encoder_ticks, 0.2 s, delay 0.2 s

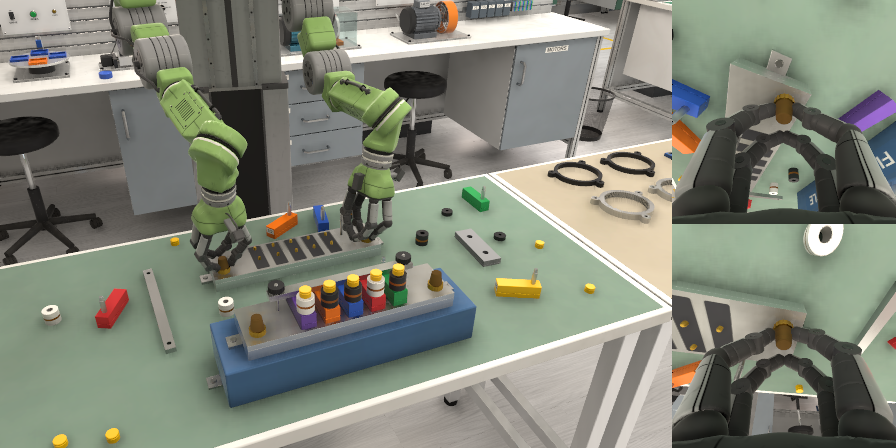R joints -18 6 62 15 38 -118 125, 497 -66 50, -19 -9 -98, 39 -92 1, 15, tips 18 -16 144, 18 15 145, -18 6 146, -18 -6 146. L joints 11 -25 60 63 51 -115 -121, 464 219 50, 11 -20 -97, 86 51 -1, 13, tips 19 14 144, 18 -15 144, -18 -5 145, -18 4 144. Torso joints 773. Base. Camera 1433 -18 680, -84 16 -52, 19 98 0
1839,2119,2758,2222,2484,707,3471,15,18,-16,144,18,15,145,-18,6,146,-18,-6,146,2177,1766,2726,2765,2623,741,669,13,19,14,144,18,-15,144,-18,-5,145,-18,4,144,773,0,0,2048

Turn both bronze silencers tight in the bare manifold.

1841,2125,2750,2217,2486,709,3473,28,18,-25,145,18,24,146,-18,17,145,-18,-17,146,2177,1764,2722,2770,2616,747,660,0,19,-25,116,19,37,95,-18,45,92,-18,-45,92,773,0,0,2048
